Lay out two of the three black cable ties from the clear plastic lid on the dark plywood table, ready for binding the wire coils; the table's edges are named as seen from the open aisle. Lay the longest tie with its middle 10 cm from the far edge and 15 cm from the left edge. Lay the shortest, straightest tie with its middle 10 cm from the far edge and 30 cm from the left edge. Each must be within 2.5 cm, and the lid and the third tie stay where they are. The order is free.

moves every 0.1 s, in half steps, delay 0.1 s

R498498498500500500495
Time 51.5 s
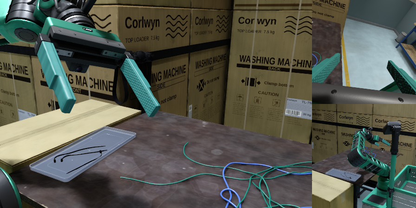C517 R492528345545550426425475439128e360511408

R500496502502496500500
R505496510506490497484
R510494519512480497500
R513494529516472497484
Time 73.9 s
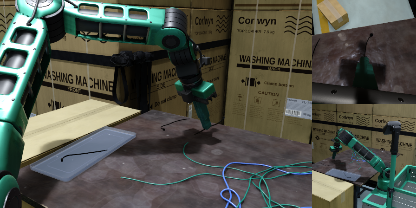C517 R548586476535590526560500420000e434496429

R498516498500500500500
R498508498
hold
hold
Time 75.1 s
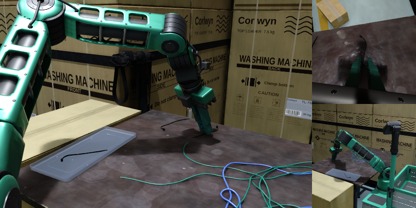C517 R548588475535590526559500420016e434498431

R487440489
R474426480500500500539
R463424471
R457426466500500500540
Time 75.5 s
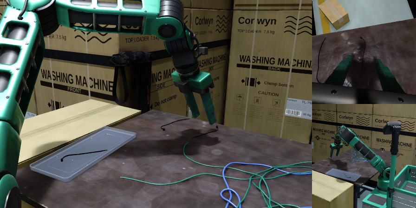C517 R544576473535590526559500420073e431492425

R454428464500500500536
R459440470500500500525
R468452477
R480470484
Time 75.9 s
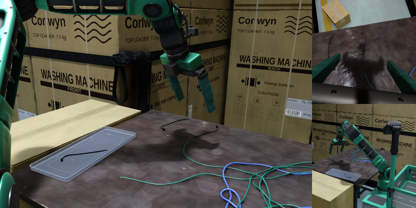C517 R536562466535590526560501420128e422483417

R491486491
hold
hold
hold
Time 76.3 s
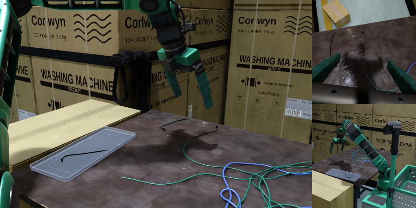C517 R534560465534590526559501420128e419482414

hold
hold
hold
hold
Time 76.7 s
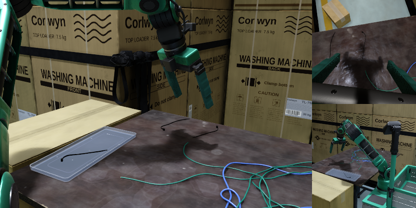C517 R534560465534590526559501420128e420482414

hold
hold
hold
hold
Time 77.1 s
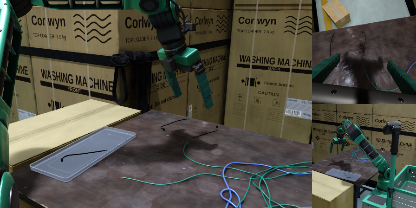C517 R534560465534590526559501420128e420482414

done
